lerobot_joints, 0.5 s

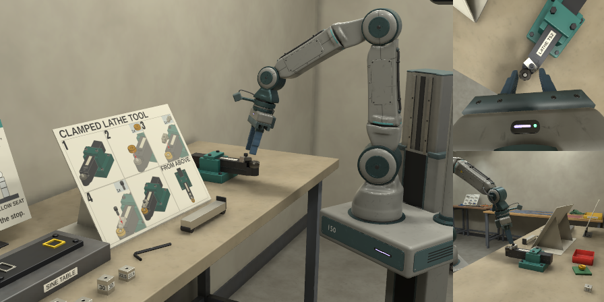R joints 54 -3 -2 125 12 45 -41, 302 -301 961, 24 -11 -96, -39 -92 1, 44. Torso joints 402. Base. Camera 1290 1109 1388, -52 -82 -25, -84 54 0
{"j1.pos": 54.2, "j2.pos": -2.7, "j3.pos": -1.8, "j4.pos": 125.5, "j5.pos": 11.6, "j6.pos": 44.6, "j7.pos": -40.7, "grip.pos": 40, "t1.pos": 401.8, "forward.pos": 0.0, "left.pos": 0.0, "turn_left.pos": 0.0}

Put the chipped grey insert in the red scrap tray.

{"j1.pos": 56.8, "j2.pos": -8.4, "j3.pos": 8.5, "j4.pos": 133.4, "j5.pos": -5.6, "j6.pos": 33.8, "j7.pos": 15.3, "grip.pos": 40, "t1.pos": 401.8, "forward.pos": 0.0, "left.pos": 0.0, "turn_left.pos": 0.0}
